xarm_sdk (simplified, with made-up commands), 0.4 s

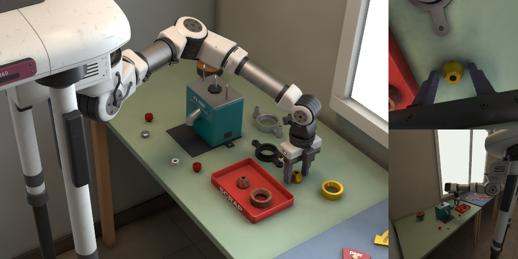R 756 -152 17, 0 0 -100, 100 -1 0, 54. Base. Camera -245 -1120 1212, 44 66 -61, 83 -55 2
arm.set_servo_cartesian([756.0, -151.8, 16.9, -180.0, 0.0, 89.7])
arm.set_gripper_position(415)
base.move(0.0, 0.0, 0.0)

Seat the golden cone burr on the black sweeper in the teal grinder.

arm.set_servo_cartesian([755.0, -152.0, 15.9, -180.0, 0.1, 89.7])
arm.set_gripper_position(106)
base.move(0.0, -0.1, 0.0)
